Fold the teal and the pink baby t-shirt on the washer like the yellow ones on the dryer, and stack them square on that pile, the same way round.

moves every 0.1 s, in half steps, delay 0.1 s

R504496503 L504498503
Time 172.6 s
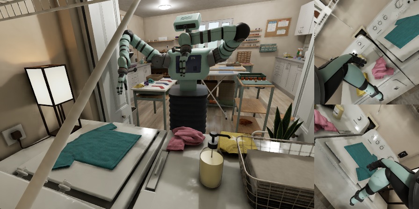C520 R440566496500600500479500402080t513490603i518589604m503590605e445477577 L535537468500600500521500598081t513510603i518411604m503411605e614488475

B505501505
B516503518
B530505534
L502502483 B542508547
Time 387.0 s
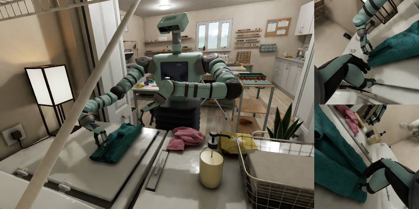C520 R429604398507596474586482453027t513521604i518559605m503561605e433566485 L483587414489598482591517537026t513480605i518441605m503441605e583550418

R509474511500502500500
R510478512502512499500
R511480517502522499500
R513482520500528497500
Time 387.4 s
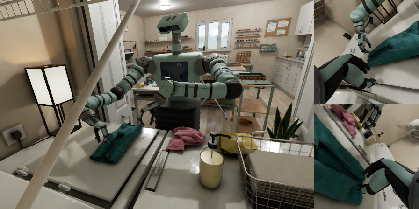C520 R431599400506597474584482450030t513518604i518560605m503561605e431568489 L483587414489598482591517537026t513480605i518441605m503441605e583550418

R516482523500530497500
R517482525500530497500
R520484528500532497500
R522486531502532496500
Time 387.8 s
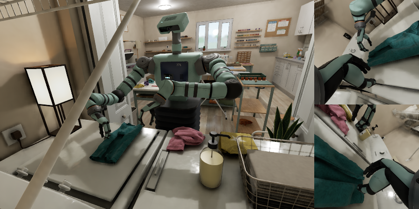C520 R433596405501597474571481432030t513518604i518560605m503561605e429576499 L483587414489598482591517537026t513480605i518441605m503441605e583550418

R522486531502532496500
R523488532500534497500
R525488534499534496500
R526490536501534494500
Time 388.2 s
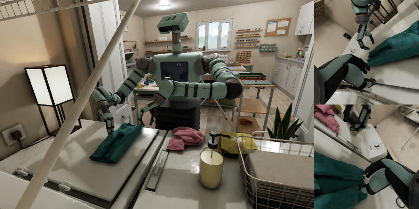C520 R438593412497597475551480416030t513518604i518560605m503561605e428582508 L483587414489598482591517537026t513480605i518441605m503441605e583550418

R525492534502534496500
R523494532500532497500e523528522
R522496534495530497500
R519498533489526496500
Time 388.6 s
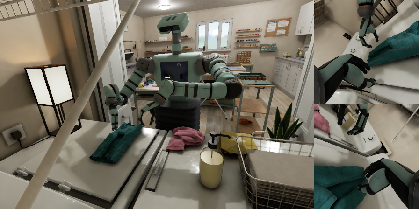C520 R443592419493597476527479406030t513518604i518560605m503561605e431588515 L483587414489598482591517537026t513480605i518441605m503441605e583550418

R518498535486522496500
R518498535483518495500
R518498535482518497500
R519498533485518497500
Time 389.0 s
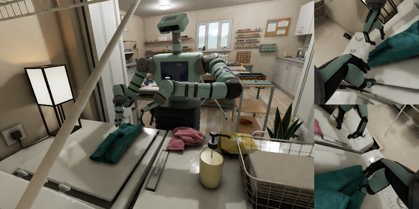C520 R446592426492594468509468406030t513518604i518560605m503561605e438595524 L483587414489598482591517537026t513480605i518441605m503441605e583550418

R518498532485518497500
R517498530485518497500
R517498530485516497500
R514498530488514497500
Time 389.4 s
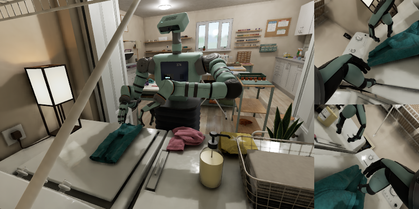C520 R450592433489590458495457410030t513518604i518560605m503561605e448602534 L483587414489598482591517537026t513480605i518441605m503441605e583550418

R513498528488514497500
R513500526488514497500
R513500523489514499500
R512500521490512498500
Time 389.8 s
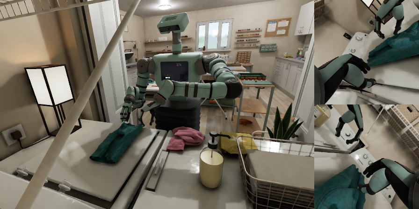C520 R452592438486586450485448416030t513518604i518560605m503561605e457605542 L483587414489598482591517537026t513480605i518441605m503441605e583550418

R511498520490510498500
R508498519492510499500
R507498518493508498500e513500523
hold
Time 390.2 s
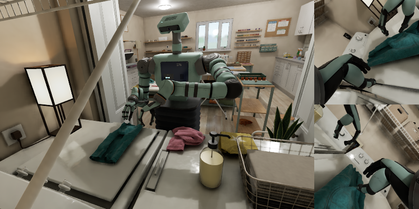C520 R454592442483582446477443421030t513518604i518560605m503561605e466606548 L483587414489598482591517537026t513480605i518441605m503441605e583550418

R503498503
R501498502
hold
hold
hold
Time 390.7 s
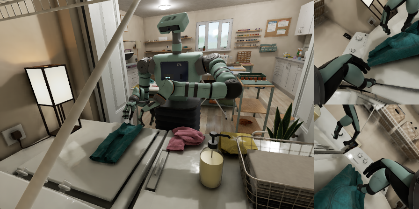C520 R455592443483581445475442422030t513518604i518560605m503561605e466606550 L483587414489598482591517537026t513480605i518441605m503441605e582550418

hold
R500498500
hold
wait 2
B496500500
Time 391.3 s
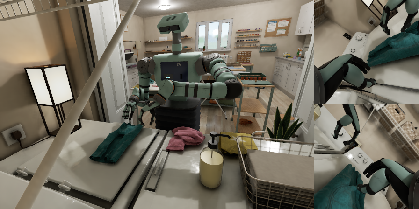C520 R455592443483581445475442422030t513518604i518560605m503561605e465606550 L483587414489598482591517537026t513480605i518441605m503441605e583550418

B484500500
R502496506498500501500 B473500500
B471500500
B480500500
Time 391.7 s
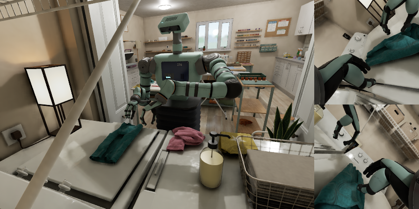C520 R457592450482581445475442422030t513518604i518560605m503561605e468606556 L486587420489598482592517537026t513480605i518441605m503441605e585550424

hold
hold
hold
hold
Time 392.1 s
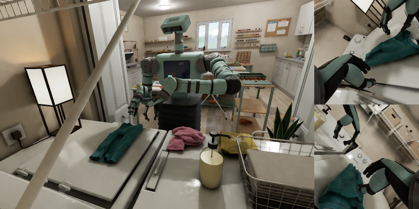C520 R459592454482581444475441423030t513518604i518560605m503561605e470606560 L488587425489598482591517537026t513480605i518441605m503441605e587550429

hold
hold
hold
hold
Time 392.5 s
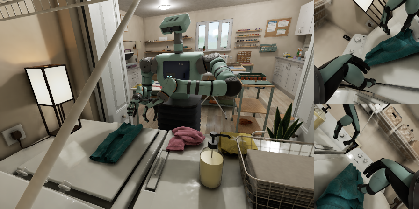C520 R459592454482581444475441423030t513518604i518560605m503561605e470606561 L488587425489598482591517537026t513480605i518441605m503441605e587550429

hold
hold
R503498510
R507496525496500501500
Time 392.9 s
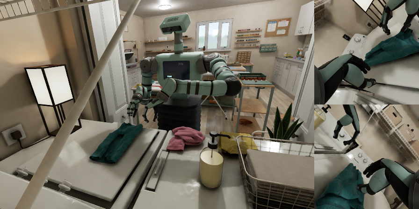C520 R459592453482581444475442423030t513518604i518560605m503561605e470606560 L487587424489598482591517537026t513480605i518441605m503441605e587550429

R508500535
R508504535496500501500
R506510533494500502500
R507514531494500502500
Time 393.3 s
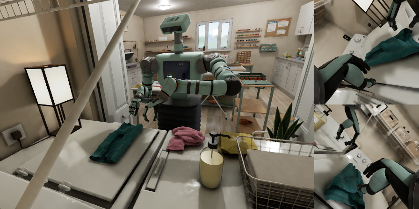C520 R460593460482579442476439425030t513518604i518560605m503561605e471605568 L487587425489598482591517537026t513480605i518441605m503441605e587550429

R507518528494500502500
R506520523494500502500
R504522517494500502500
R503524510
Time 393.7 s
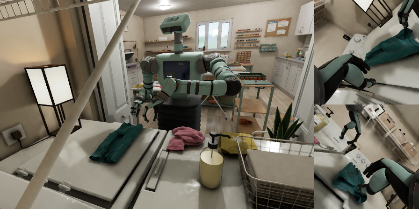C520 R461598466480576438477435427030t513518604i518560605m503561605e475602579 L487587424489598482591517537026t513480605i518441605m503441605e587550429

R503528507497500500500
R502530506
R503526503498500501500
R501522502
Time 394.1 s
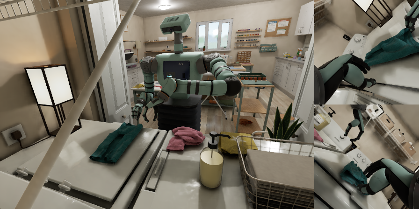C520 R461604467480575437477434429030t513518604i518560605m503561605e478600583 L487587424489598482591517537026t513480605i518441605m503441605e587550429

R501512502
hold
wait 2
R500498500t500504500i500496500m500495500
R497502497
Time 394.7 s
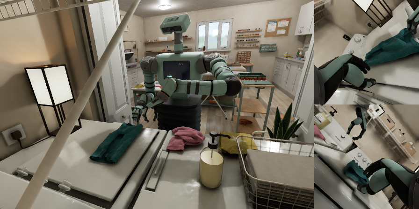C520 R461607467480575437477433429030t513518604i518560605m503561605e480600584 L487587424489598482591517537026t513480605i518441605m503441605e587550429

R495504494t500504500i500496500
R494504492t500501500i500499500
R492506491t501508499i500495499m500497499
R494506489t500500501i500501500m500499500
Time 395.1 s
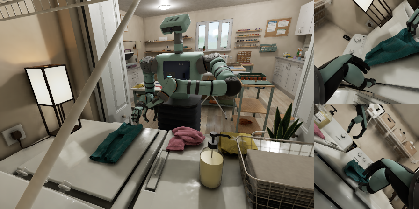C520 R460608465480575437477433429022t513522604i518556605m504556605e479601582 L487587424489598482591517537026t513480605i518441605m503441605e587550429

R494506489t500507499i500495499m500497499
R494504492t499498500i500501500m500501500
R495504494
R497504497499500498500t500497501i500502501
